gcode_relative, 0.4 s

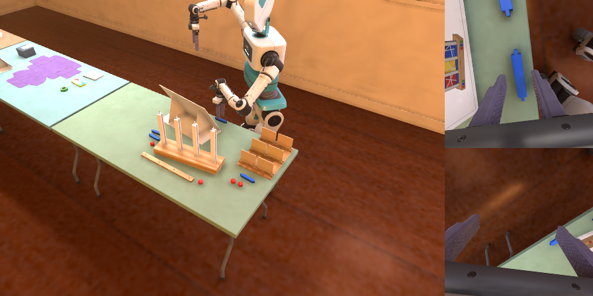R 429 -401 364, 0 0 -100, 0 100 0, 128. L 338 84 46, 0 0 -100, -71 -70 0, 42. Base. Camera 694 1839 1334, -15 -73 -66, -98 20 1

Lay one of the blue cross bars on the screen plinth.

T2 G91 G1 X0.4 Y-0.9 Z-26.6 A0.2 B0.2 C-0.4 S42.5
